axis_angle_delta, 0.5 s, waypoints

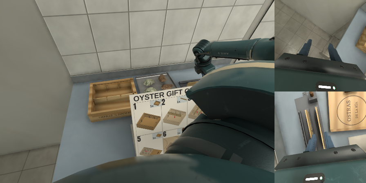R 241 -710 122, -25 -40 -88, -86 51 1, 28. L 483 218 205, 57 -10 -82, -16 -99 1, 56. Base. Head -42 46. Camera 89 -54 580, 52 -47 -72, -67 -74 0

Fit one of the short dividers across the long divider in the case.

right position: -0.6 -1.3 -7.7; rotation: -0.07 -0.03 1.00 0.1
base: 0.0 0.0 0.0
